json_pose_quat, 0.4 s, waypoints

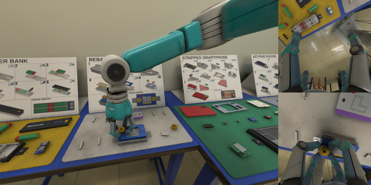R 399 -97 47, 0 0 -100, -73 -68 0, 31, tips 0 -22 123, 22 0 123, 0 22 123, -22 0 123. L 405 273 270, 0 0 -100, 0 -100 0, 126, tips 0 73 123, 73 0 123, 0 -73 123, -73 0 123. Base. Camera 158 -42 313, 79 -41 -45, -46 -89 0
{"right": {"position": [0.399, -0.097, 0.047], "rotation": [0.000, 0.917, -0.400, 0.000], "gripper": 0.031, "thumb": [0.000, -0.022, 0.123], "index": [0.022, 0.000, 0.123], "middle": [0.000, 0.022, 0.123], "ring": [-0.022, 0.000, 0.123]}, "left": {"position": [0.405, 0.273, 0.270], "rotation": [0.000, -1.000, 0.000, 0.001], "gripper": 0.126, "thumb": [0.000, 0.073, 0.123], "index": [0.073, 0.000, 0.123], "middle": [0.000, -0.073, 0.123], "ring": [-0.073, 0.000, 0.123]}, "base": [0.000, 0.000, 0.000]}

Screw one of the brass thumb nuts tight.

{"right": {"rotation": [0.001, 0.952, -0.307, 0.000], "gripper": 0.028, "thumb": [0.000, -0.021, 0.123], "index": [0.019, 0.000, 0.123], "middle": [0.000, 0.019, 0.123], "ring": [-0.020, 0.000, 0.123]}}
